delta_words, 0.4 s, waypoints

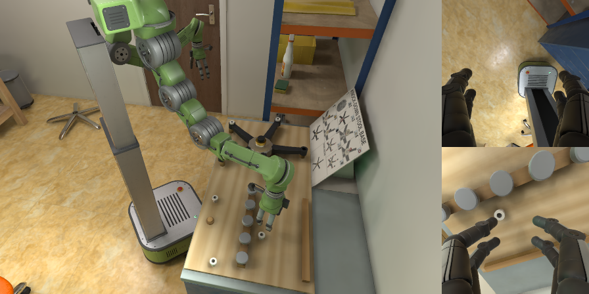R 153 881 549, 0 100 1, 52 -1 85, 52, tips 18 -34 146, 18 34 147, -18 34 147, -18 -34 146. L -141 827 1489, 0 100 0, 48 0 -88, 126, tips 18 74 147, 18 -74 147, -18 -74 147, -18 74 147. Base. Camera 991, -1 70 72, 100 2 0

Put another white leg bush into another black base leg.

R left 9 down 34 near 39 tipnear 1 close 1t500500501i500500500m500500500r500500500 L right 0 tipaway 0i500500500m500500500 B500500500
